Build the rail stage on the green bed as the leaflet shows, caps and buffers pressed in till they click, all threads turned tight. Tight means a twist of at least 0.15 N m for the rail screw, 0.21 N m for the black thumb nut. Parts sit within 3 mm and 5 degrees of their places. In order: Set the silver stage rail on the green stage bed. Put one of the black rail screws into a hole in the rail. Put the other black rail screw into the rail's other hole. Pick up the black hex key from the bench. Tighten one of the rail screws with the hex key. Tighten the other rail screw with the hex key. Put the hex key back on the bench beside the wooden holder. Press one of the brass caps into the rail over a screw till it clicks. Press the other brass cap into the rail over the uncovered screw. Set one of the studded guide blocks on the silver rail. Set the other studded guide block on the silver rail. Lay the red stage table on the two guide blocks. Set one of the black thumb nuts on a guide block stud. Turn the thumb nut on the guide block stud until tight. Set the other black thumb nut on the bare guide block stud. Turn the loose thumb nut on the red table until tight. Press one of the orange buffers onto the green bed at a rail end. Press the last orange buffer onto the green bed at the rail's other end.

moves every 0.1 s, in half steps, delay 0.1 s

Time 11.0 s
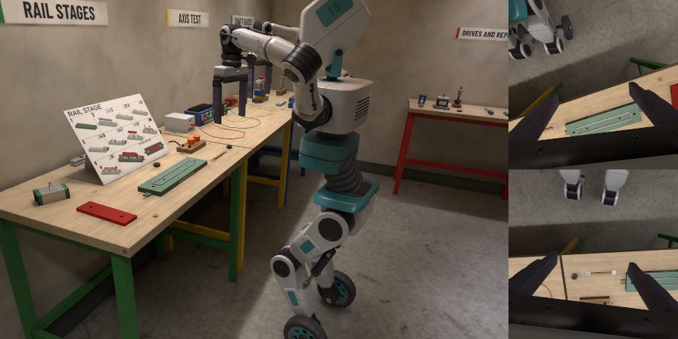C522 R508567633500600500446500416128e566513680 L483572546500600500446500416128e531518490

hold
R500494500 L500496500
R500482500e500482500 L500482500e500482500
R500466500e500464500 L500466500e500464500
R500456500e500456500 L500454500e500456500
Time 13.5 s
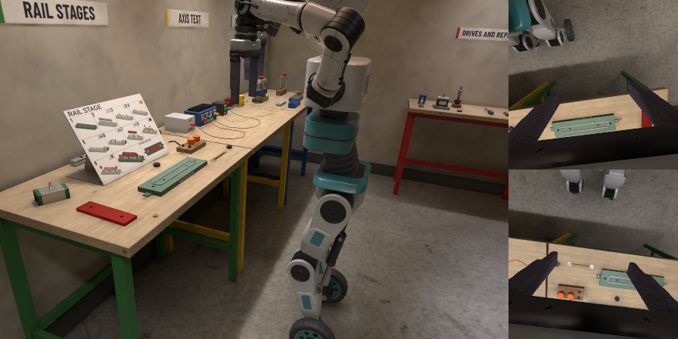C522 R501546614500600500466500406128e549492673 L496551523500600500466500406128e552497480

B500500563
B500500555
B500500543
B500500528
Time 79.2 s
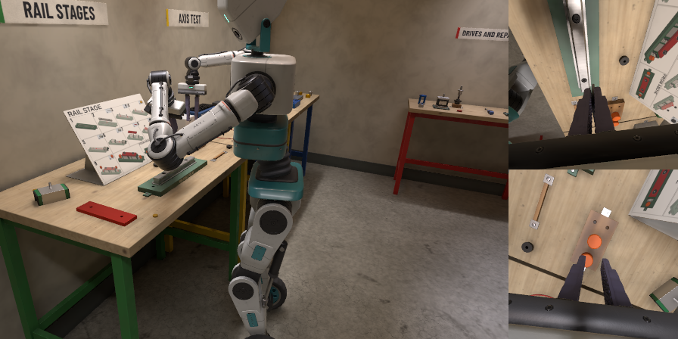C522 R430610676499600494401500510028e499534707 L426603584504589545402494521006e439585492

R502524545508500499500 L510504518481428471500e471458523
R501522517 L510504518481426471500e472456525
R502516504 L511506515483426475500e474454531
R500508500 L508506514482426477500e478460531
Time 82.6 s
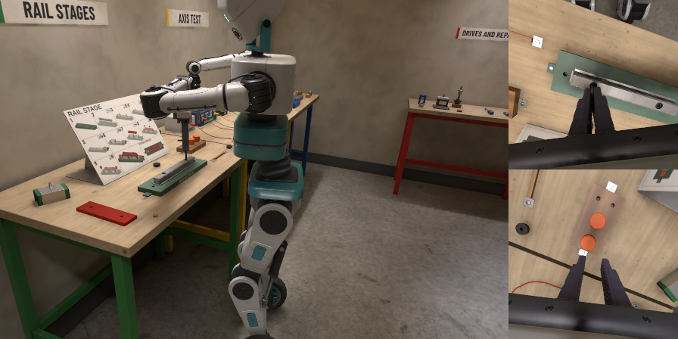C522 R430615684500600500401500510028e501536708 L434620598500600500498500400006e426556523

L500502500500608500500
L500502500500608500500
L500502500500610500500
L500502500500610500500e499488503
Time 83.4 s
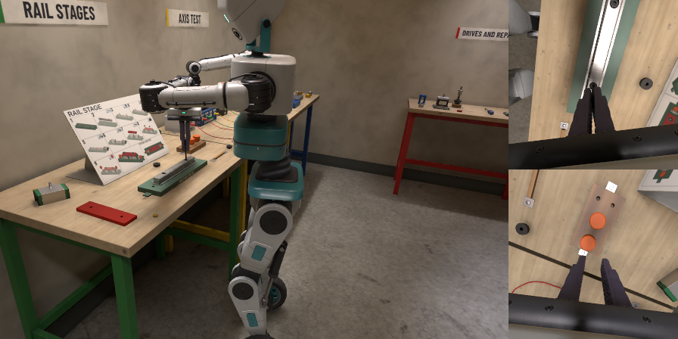C522 R430615684500600500401500510028e501536708 L434620598500600500400500509006e426552523

L500502500500608500500
L500502500500608500500
L500502500500608500500
L500502500500606500500
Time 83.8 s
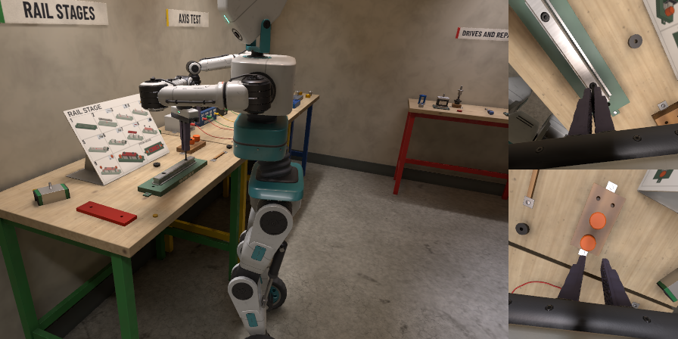C522 R430615684500600500401500510028e501537708 L434620598500600500439500579006e426550523

L500502500500606500500e499490498
L500502500500608500500
L500502500500608500500
L500502500500608500500
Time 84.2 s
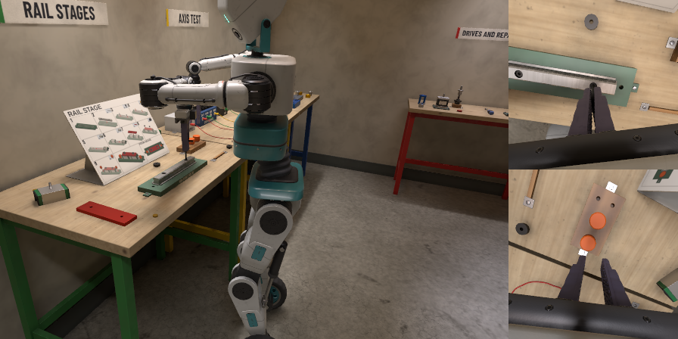C522 R430615684500600500401500510028e501537708 L434620598500600500516500599006e426549523

L500502500500608500500
L500502500500608500500e499490498
L500502500500606500500
L500502500500600500500
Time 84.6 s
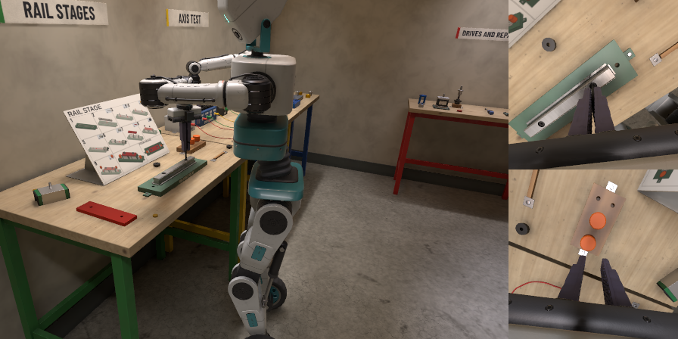C522 R430615684500600500401500510028e501537708 L434620598500600500583500555006e426548523

L500494500500562500500
L500488500500514500500
L500488500500458500500
L500494500500414500500
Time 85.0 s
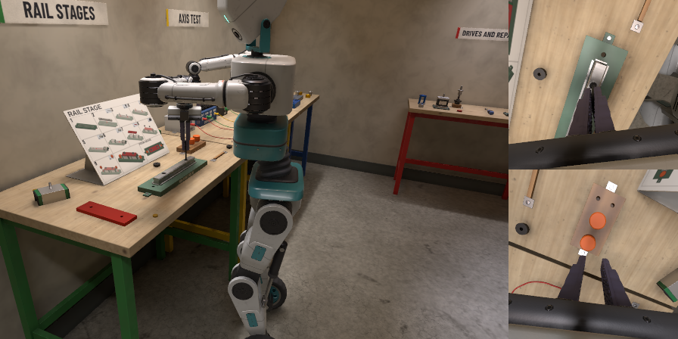C522 R430615684500600500401500510028e501537708 L434619598500600500599500513006e425547523

L500500500500396500500e500498500
L498500501500394500500
L500500500500394500500
L500500500500394500500
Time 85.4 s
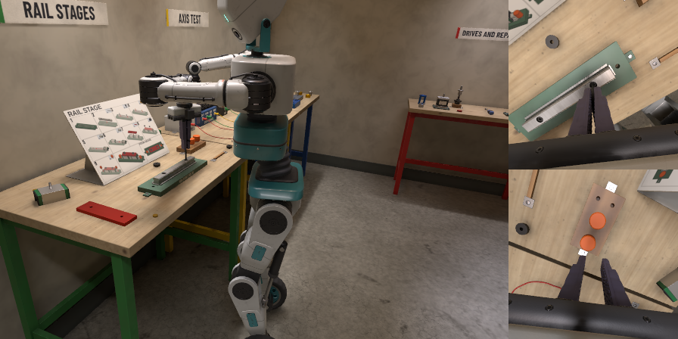C522 R430615684500600500401500510028e501536708 L434619598500600500566500575006e425547523

L500498500500394500500
L500500500500394500500e500500500
L500502500500394500500
L500500500500394500500
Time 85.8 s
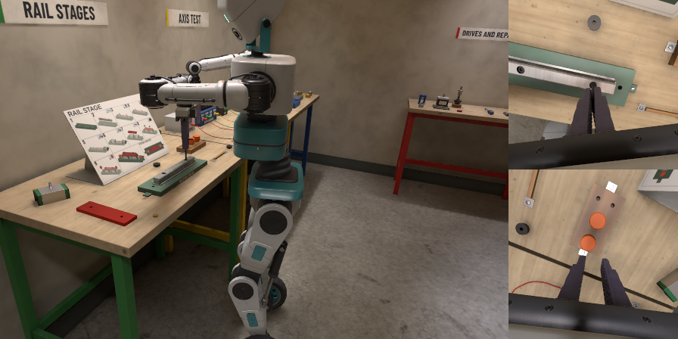C522 R430615684500600500401500510028e501536708 L434619598500600500491500600006e426548523

L500500500500394500500e500502500
L500500500500394500500
L500500500500394500500
L500500500500392500500
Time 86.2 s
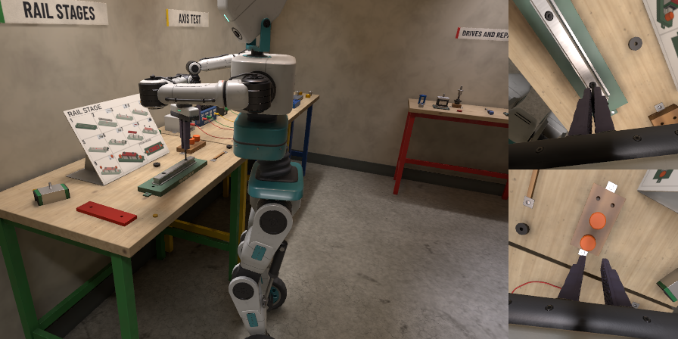C522 R430615684500600500401500510028e501536708 L434619598500600500421500562006e426549523

L500500500500392500500e500502500
L502500499500394500500
L500498500500394500500
L500500500499394498500e500502500
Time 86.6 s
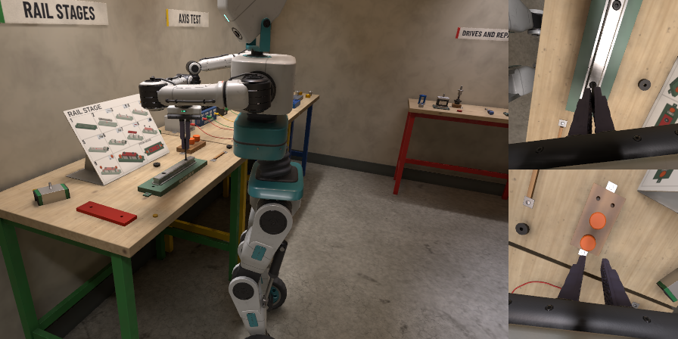C522 R430615684500600500401500510028e501536708 L434619598500600500401500485006e426550523

L500500500499394498500
L500500500500394500500
L500500500500394500500
L500500500500392500500
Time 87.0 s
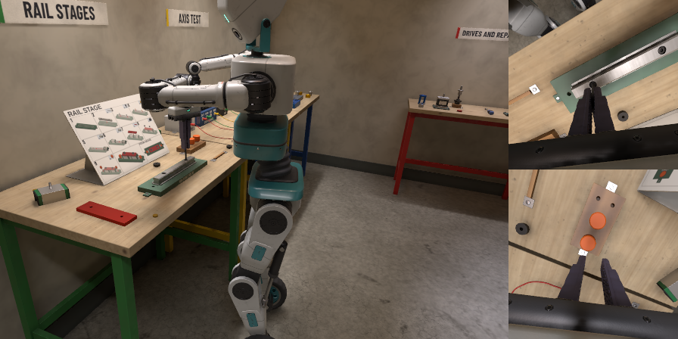C522 R430615684500600500401500510028e501536708 L434619598500600500443500418006e426551523

L500500500500392500500e501506502
L500500500500394500500
L500500500500394500500
L500500500500400500500e501504502
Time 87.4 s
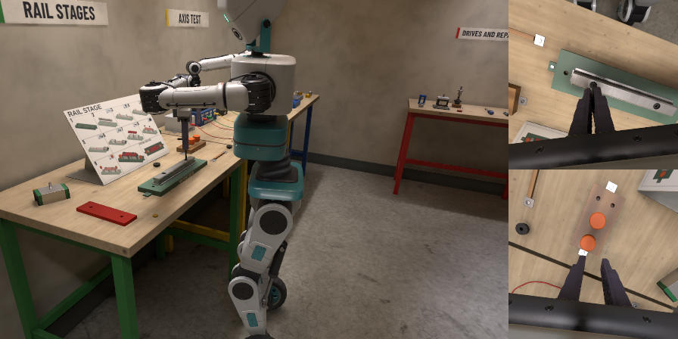C522 R430615684500600500401500510028e501537708 L434619598500600500521500402006e426553523

L500500500500438500500
hold
hold
L500500500500500500500
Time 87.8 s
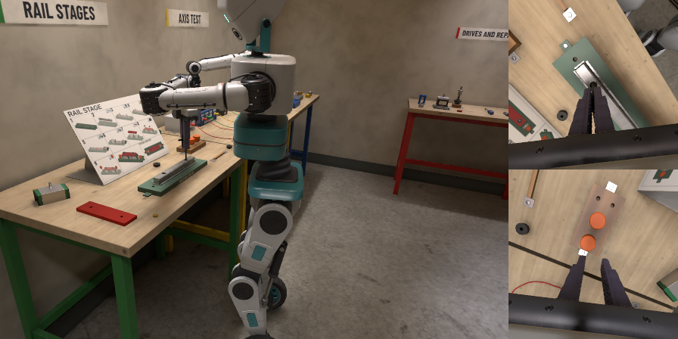C522 R430615684500600500401500510028e501536708 L434619598500600500564500423006e426554523

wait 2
L500502500
L500504500
L500508500
L500512500500506500500
L500510500501544502500
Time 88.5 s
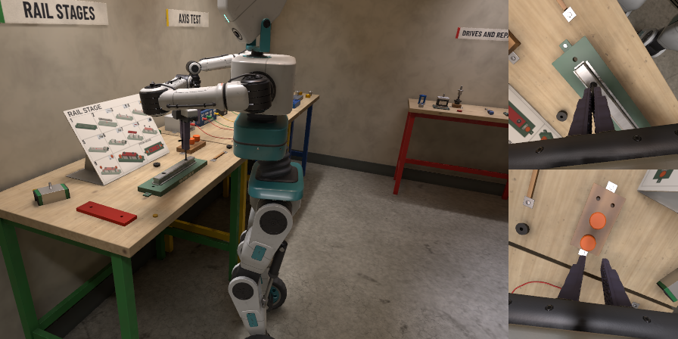C522 R430615684500600500401500510028e501536708 L434620598500600500564500423006e426554523

L500504500500586500500
L500502500500604500500
L500502500500608500500e499490503
L500502500500608500500
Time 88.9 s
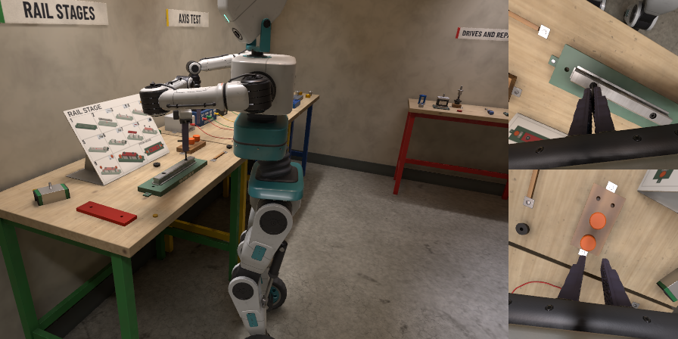C522 R430615684500600500401500510028e501536708 L434620598500600500516500401006e426554523

L500502500500606500500
L500502500500606500500e499488503
L500502500500608500500
L500502500500606500500
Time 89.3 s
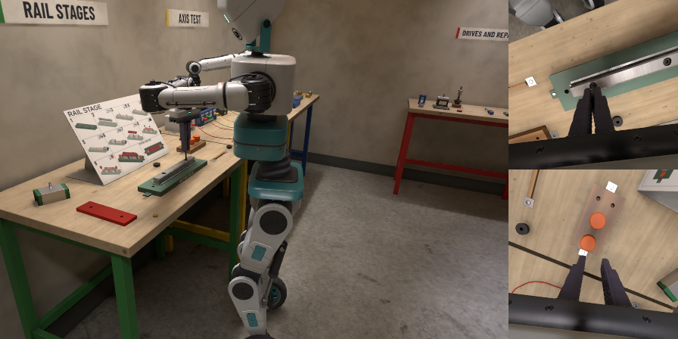C522 R430615684500600500401500510028e501537708 L434620598500600500447500415006e426552523

L500502500500606500500
L500502500500606500500
L500502500500606500500e499492498
L500502500500608500500
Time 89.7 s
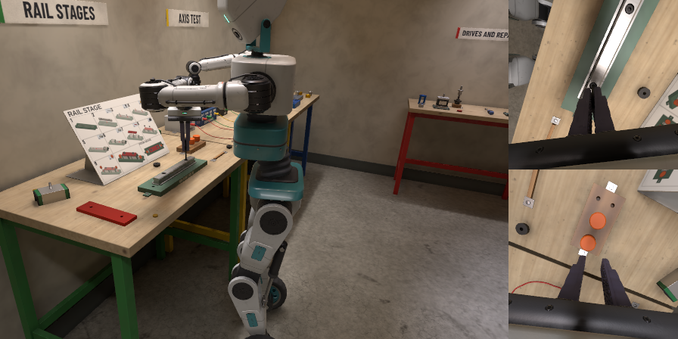C522 R430615684500600500401500510028e501537708 L434620598500600500400500490006e426551523

L500502500500608500500
L500502500500606500500e499492498
L500502500500606500500
L500502500500606500500
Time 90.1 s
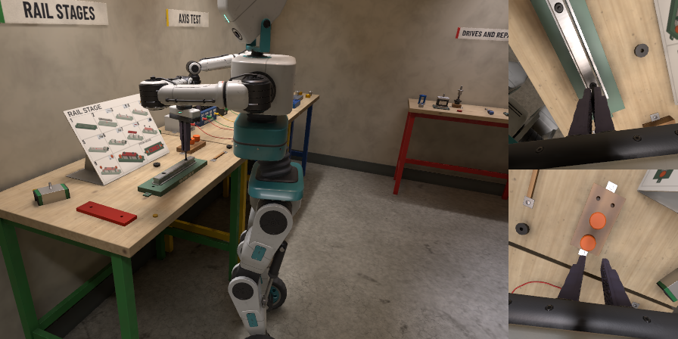C522 R430615684500600500401500510028e501537708 L434621598500600500425500566006e426549523

L500502500500606500500
L500502500500606500500e500496500
L500502500500608500500
L500502500500608500500
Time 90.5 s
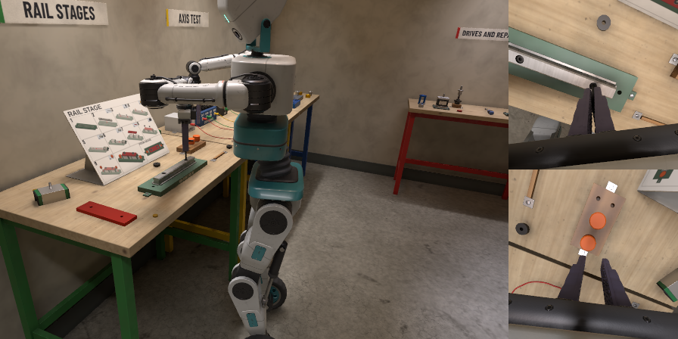C522 R430615684500600500401500510028e501536708 L434621598500600500496500600006e426548523

L500502500500606500500e499492498
L500502500500606500500
L500502500500606500500
L500502500500606500500
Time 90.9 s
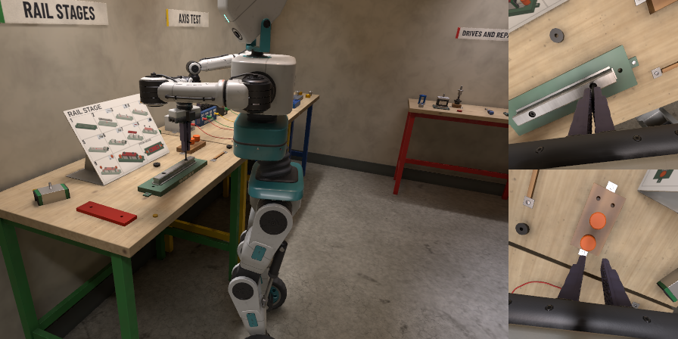C522 R430615684500600500401500510028e501537708 L434621598500600500570500571006e426547523

L500502500500600500500
L500494500500562500500
L500488500500514500500
L500488500499458498500e499486498
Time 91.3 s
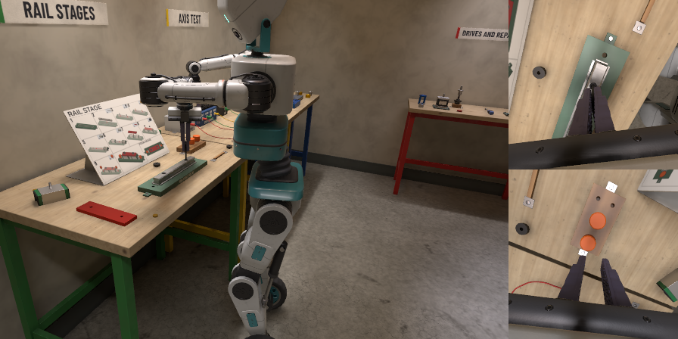C522 R430615684500600500401500510028e501537708 L435620598499600500599501513006e425547523

L500494500500414500500
L500498500500396500500
L500500500500394500500
L500500500500394500500
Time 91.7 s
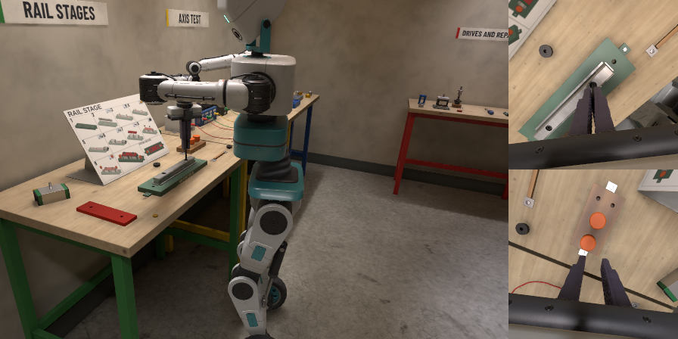C522 R430615684500600500401500510028e501537708 L435619598500600500579500561006e425546523

L500500500500394500500
L500500500500394500500e500498500
L500500500500394500500
L500500500501394502500
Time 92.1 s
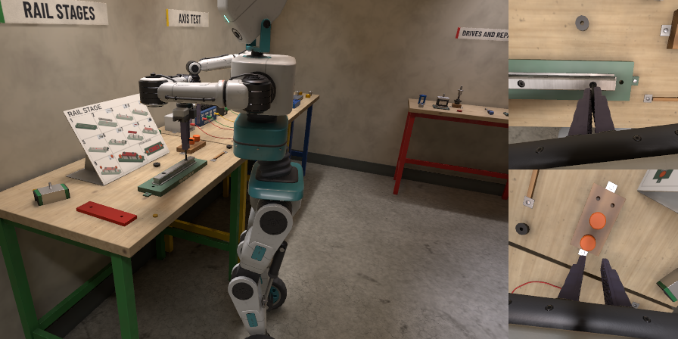C522 R430615684500600500401500510028e501536708 L435619598500600500511500599006e425547523

L500500500500394500500
L498500501500394500500e500500500
L500500500500394500500
L500500500500394500500
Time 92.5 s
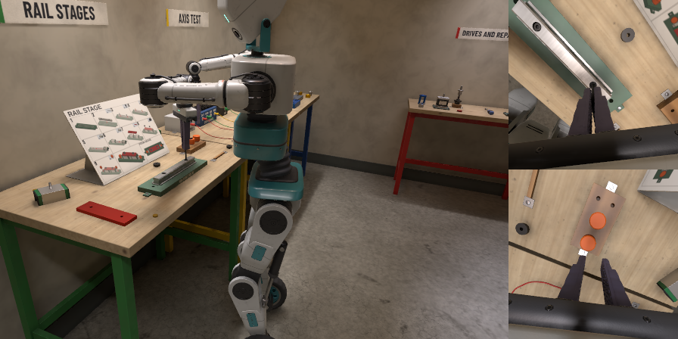C522 R430615684500600500401500510028e501536708 L434619598500600500435500576006e425547523

L500500500500392500500e500500500
L500500500499392498500
L500500500499394498500
L500500500500394500500
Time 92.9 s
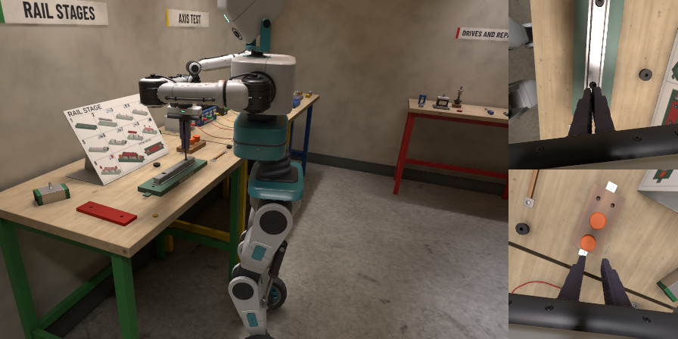C522 R430615684500600500401500510028e501536708 L434619598500600500400500505006e425548523

L500500500500394500500e500500500
L502500499500394500500
L500500500500394500500
L500500500500394500500
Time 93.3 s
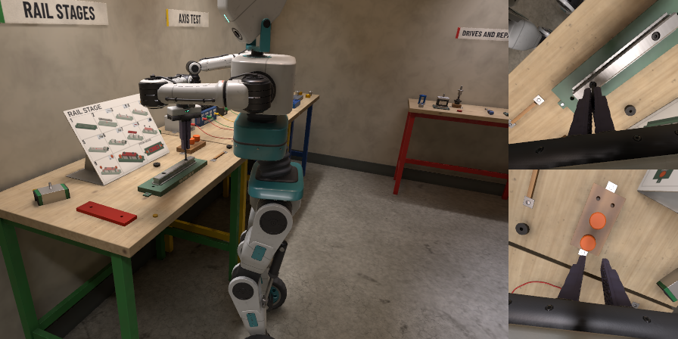C522 R430615684500600500401500510028e501536708 L434619598500600500428500431006e426549523

L500500500500392500500e500502500
L500500500500392500500
L500500500500394500500
L500500500500394500500
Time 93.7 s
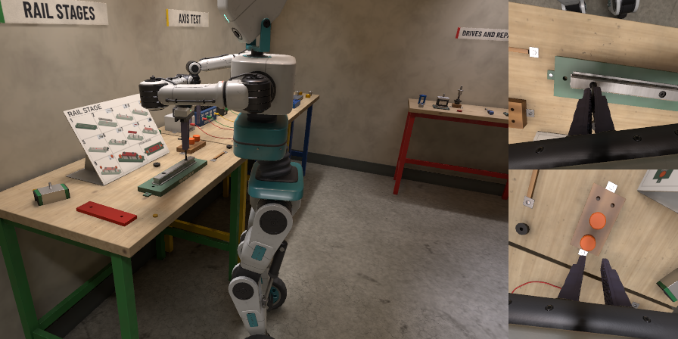C522 R430615684500600500401500510028e501536708 L434619598500600500501500400006e426550523

L500500500500400500500e500502500
L500500500500438500500
hold
hold
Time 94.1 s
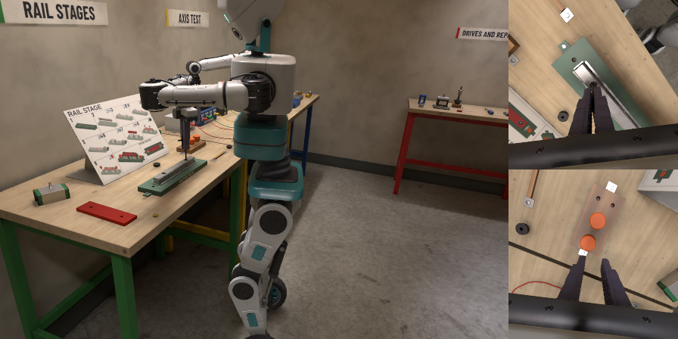C522 R430615684500600500401500510028e501536708 L434619598500600500563500422006e426551523

L500500500500500500500
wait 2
L501502502
L501508502
L500514500500506500500
L500510500502544499500
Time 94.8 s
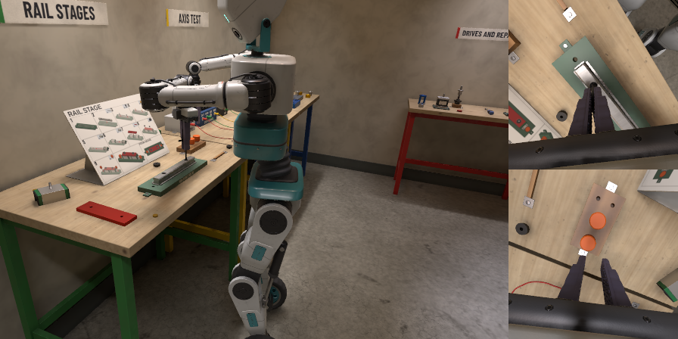C522 R430615684500600500401500510028e501536708 L434619598500600500564500423006e426551523

L500504500502586499500
L500502500500604500500
L500502500500608500500e500492504
L500502500500608500500
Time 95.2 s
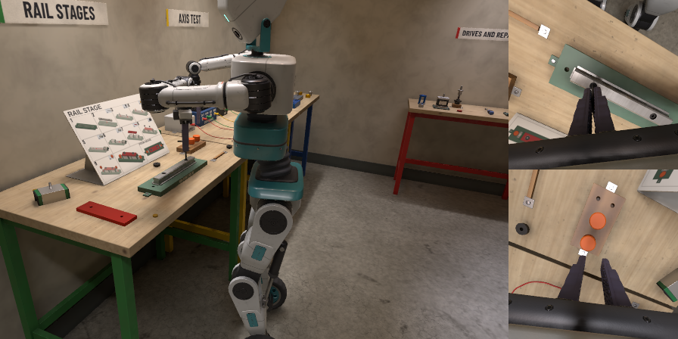C522 R430615684500600500401500510028e501536708 L434621598500600500516500401006e426551523

L500502500500606500500
L500502500500606500500e499494498
L500502500500608500500
L500502500500608500500
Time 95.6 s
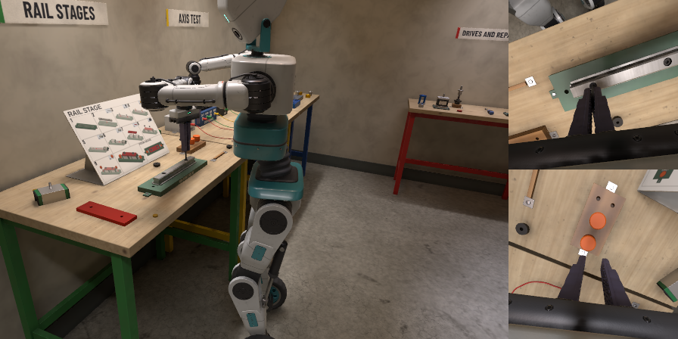C522 R430615684500600500401500510028e501536708 L434621598500600500439500421006e426550523

L500502500500606500500e500492504
L500502500500606500500
L500502500500606500500
L500502500500608500500e500494500
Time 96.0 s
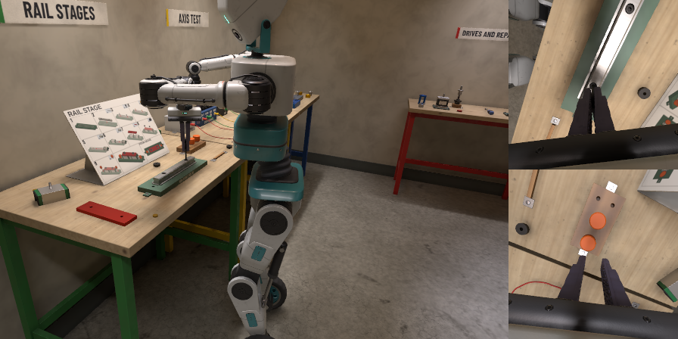C522 R430615684500600500401500510028e501537708 L434621598500600500402500480006e426549523

L500502500500608500500
L500502500500606500500
L500502500500606500500
L500502500500606500500e500496500
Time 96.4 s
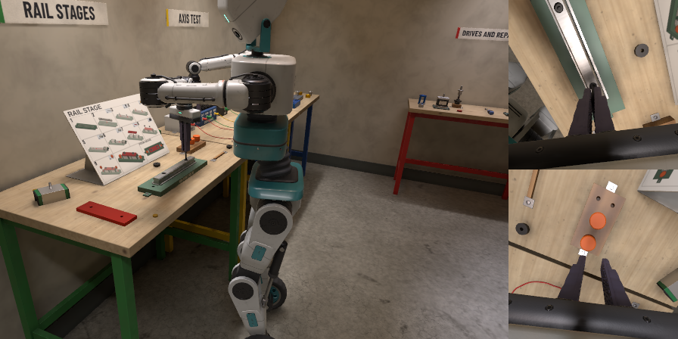C522 R430615684500600500401500510028e501536708 L434621598500600500425500566006e426548523

L500502500500606500500
L500502500500608500500
L500502500500608500500e500496500
L500502500500606500500
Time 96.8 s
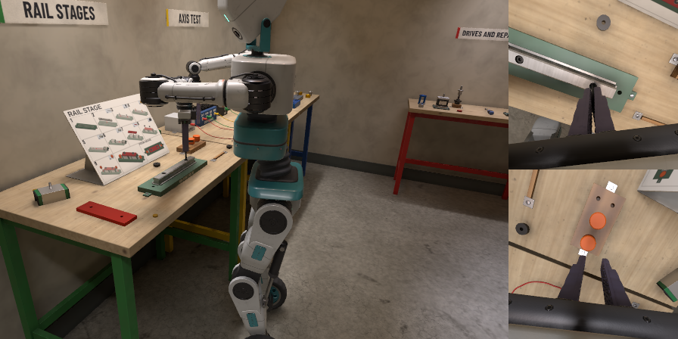C522 R430615684500600500401500510028e501536708 L434621598500600500497500600006e426547523

L500502500500606500500
L500502500500608500500
L500502500500608500500e499494498
L500502500500606500500
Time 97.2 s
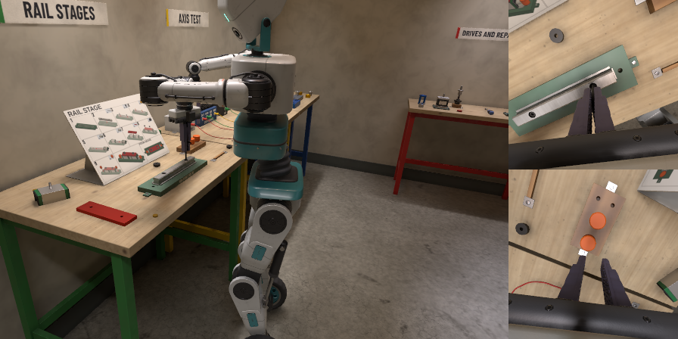C522 R430615684500600500401500510028e501536708 L434621598500600500571500571006e426547523

L500502500500598500500
L500494500500562500500
L500488500500514500500
L500488500500458500500
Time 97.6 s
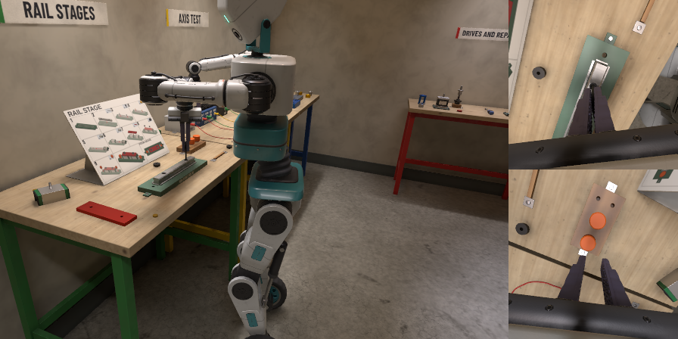C522 R430615684500600500401500510028e501537708 L434621598499600500599501512006e425546523

L500494500500414500500e500494500
L500498500500396500500
L500500500500394500500
L500502500500394500500e500502500
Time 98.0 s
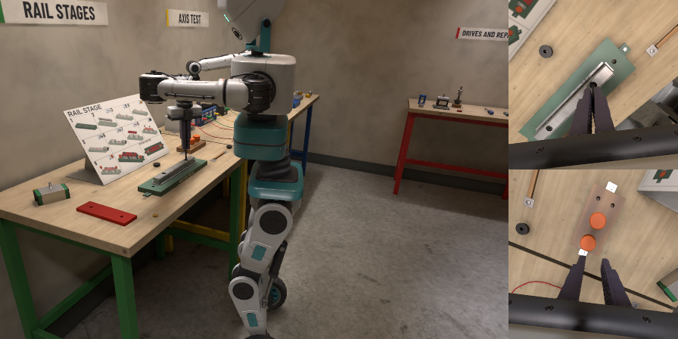C522 R430615684500600500401500510028e501536708 L434619598500600500585500552006e425545523

L500500500500394500500
L500500500500394500500
L500500500500394500500e499496498
L500500500500394500500
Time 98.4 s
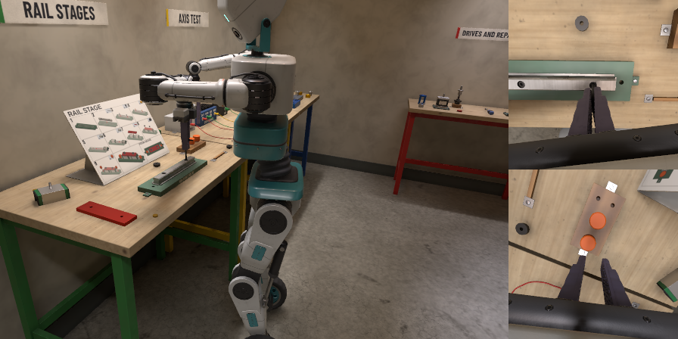C522 R430615684500600500401500510028e501536708 L435619598500600500511500599006e425546523

L500498500500394500500
L500498500500394500500
L500500500500394500500
L500500500500394500500e500498500
